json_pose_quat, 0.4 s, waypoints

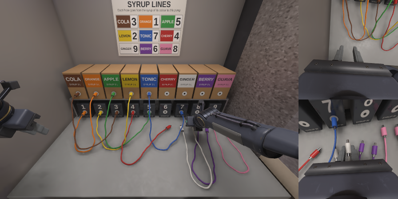R 555 -248 48, 64 -5 -77, -7 -100 0, 17. L 342 387 217, 43 0 -90, 0 -100 0, 30. Base. Head 0 31. Camera 61 1 515, 86 0 -52, 0 -100 0
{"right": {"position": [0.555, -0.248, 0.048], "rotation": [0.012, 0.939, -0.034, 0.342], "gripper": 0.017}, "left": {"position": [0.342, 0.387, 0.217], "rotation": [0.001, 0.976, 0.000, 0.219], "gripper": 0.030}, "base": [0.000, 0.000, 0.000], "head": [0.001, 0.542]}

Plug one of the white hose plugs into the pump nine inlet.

{"right": {"position": [0.601, -0.398, 0.059], "rotation": [0.005, 0.940, -0.006, 0.342], "gripper": 0.000}, "head": [0.000, 0.544]}
